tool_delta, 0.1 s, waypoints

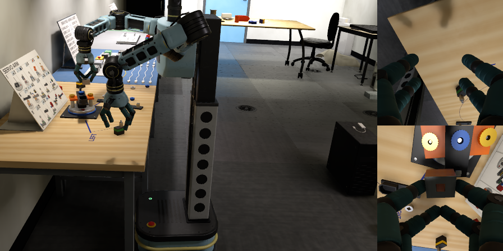R -478 520 1853, -3 100 8, -95 0 -32, 30, tips 19 -22 130, 19 24 131, -19 6 125, -19 -6 125. L -230 538 1333, 4 98 17, -97 0 23, 54, tips 19 35 131, 19 -35 131, -19 -35 131, -19 35 131. Base. Camera 674, 2 37 93, 100 -6 0

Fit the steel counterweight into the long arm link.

R501524507500500501486t500517495i500474490m500494497r500506497 L501500500500500500499t500499500i500500500m500500500r500500500 B500500500
